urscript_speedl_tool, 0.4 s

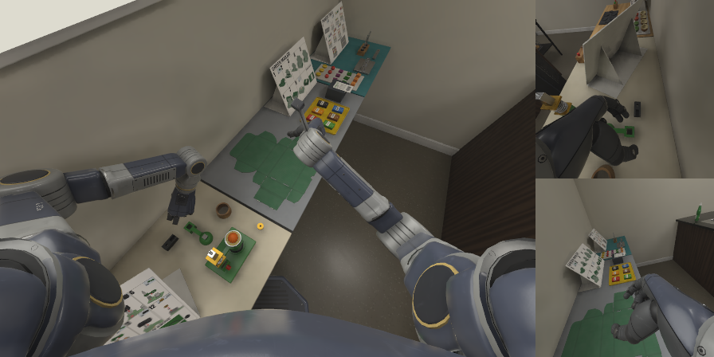R 104 484 498, -42 69 59, 82 0 57, 34, tips 15 13 124, 15 80 125, 6 43 74, -10 41 65, -21 39 59. L -325 658 290, -38 88 28, 12 -25 96, 51, tips 15 -14 124, 24 -80 125, 6 -80 125, -10 -41 66, -22 -39 60. Base. Head 0 58. Camera 847, 0 85 53, 100 0 0

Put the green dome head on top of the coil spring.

speedl(in_tool([0.000, 0.000, 0.000, 0.00, 0.00, 0.00]), a=5) # right
rq_move(167) # right
set_thumb([0.000, 0.000, 0.000]) # right
set_index([0.000, 0.000, 0.000]) # right
set_middle([0.000, 0.000, 0.000]) # right
set_ring([0.000, 0.000, 0.000]) # right
set_little([0.000, 0.000, 0.000]) # right
speedl(in_tool([-0.066, -0.077, 0.134, 0.06, -0.09, 0.69]), a=5) # left
rq_move(118) # left
set_thumb([0.000, 0.000, 0.000]) # left
set_index([0.000, 0.000, 0.000]) # left
set_middle([0.000, 0.000, 0.000]) # left
set_ring([0.000, 0.000, 0.000]) # left
set_little([0.000, 0.000, 0.000]) # left
set_base([0.000, 0.000, 0.000])
set_head([0.00, 0.00])
